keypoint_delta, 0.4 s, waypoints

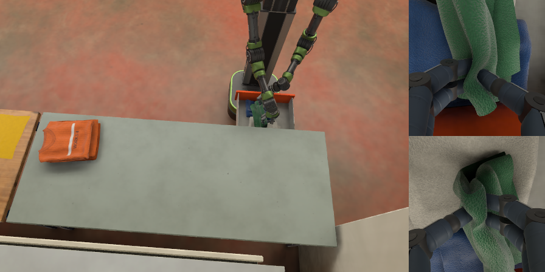R 479 1865 945, -22 97 -3, -97 -22 10, 6, tips 0 -11 142, 12 12 146, -12 13 145. L 462 1871 1097, -25 93 -28, -97 -21 15, 0, tips 0 8 142, 12 -9 145, -12 -9 145. Base. Camera 2599, 1 91 40, 100 -2 0

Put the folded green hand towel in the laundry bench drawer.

R511507499491498500504501499t500518491i500483492m500483493 L511508500497499500497500499t500483491i500515493m500515493 B500500500
